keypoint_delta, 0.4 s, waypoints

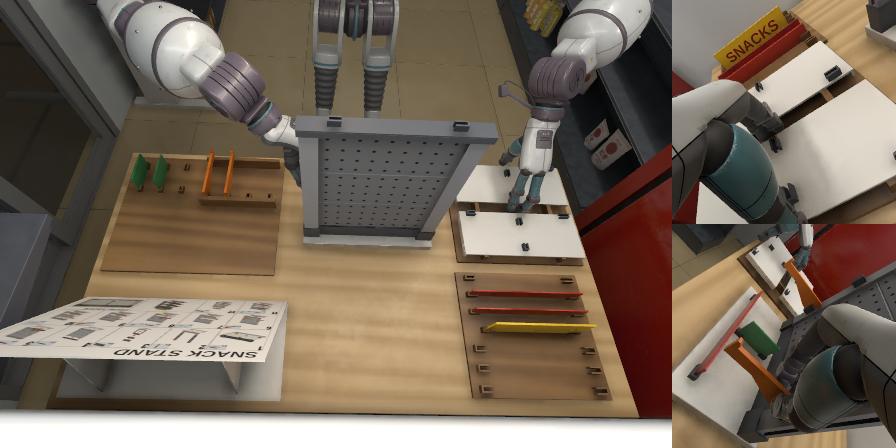R -21 641 422, 6 94 -33, 100 -6 0, 1, tips 22 47 153, 30 68 154, 6 68 154. L 471 739 513, 0 100 -2, 2 2 100, 119, tips 21 12 152, 30 -128 154, 6 -128 154. Base. Camera 1639, 4 89 46, 100 -4 0

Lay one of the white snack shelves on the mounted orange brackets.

R500501500504500499495500499t500499500i500501500m500501500 L500500500500500486501501513t500492501i500506501m500509500 B500500500
